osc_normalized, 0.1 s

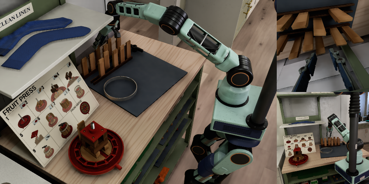R 757 -184 169, 45 -12 -88, 27 96 1, 42. Base. Camera 155 1094 1108, 21 -70 -68, -96 -28 0

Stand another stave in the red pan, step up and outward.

[0.006, -0.006, -0.004, -0.004, 0.002, -0.010, 0.39, 0.000, 0.000, 0.000]
